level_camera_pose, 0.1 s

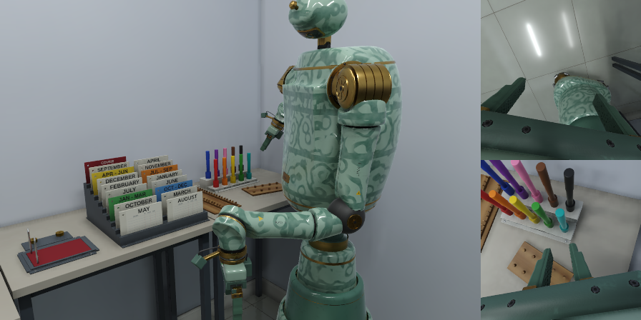R 111 341 1734, -48 86 16, 32 0 95, 28. L -23 547 793, 0 100 0, -18 0 98, 110. Base. Camera 1321, 0 23 97, 100 1 0
R528585684452586516532500595028 L494637448500600500482500598110 B500500500

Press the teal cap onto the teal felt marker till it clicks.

R533582680452587516532501595028
